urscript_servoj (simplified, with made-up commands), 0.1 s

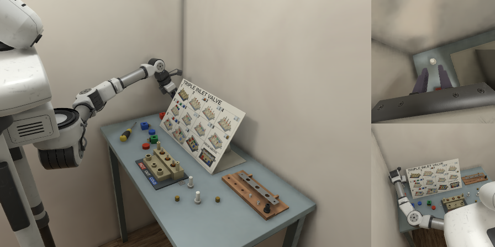R joints -69 89 73 62 93 77 13, 845 397 88, 46 -5 -89, -8 -100 1, 26. Torso joints 545. Base. Camera 208 -750 646, 46 75 -47, 86 -51 1
servoj([-1.2052, 1.5459, 1.2819, 1.0891, 1.6173, 1.3480, 0.2205])
rq_move(196)
set_torso([0.545])
set_base([0.000, 0.000, 0.0000])

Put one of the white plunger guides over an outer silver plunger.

servoj([-1.1749, 1.5353, 1.2912, 1.0474, 1.6264, 1.3268, 0.2359])
set_base([0.000, 0.000, -0.0001])
